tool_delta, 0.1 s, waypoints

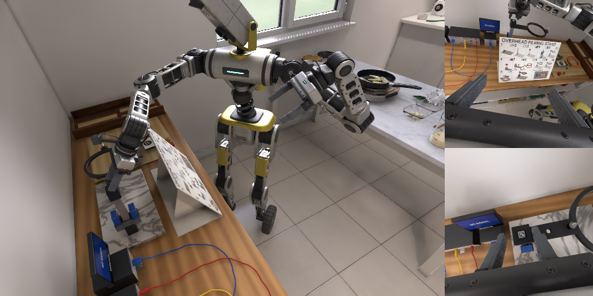R -388 561 531, -53 80 -28, -47 0 88, 46. L 155 403 674, -80 59 -6, -14 -8 99, 110. Base. Camera 849, -3 64 77, 100 5 0

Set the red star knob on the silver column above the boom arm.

R506500485499500500500 B500500500
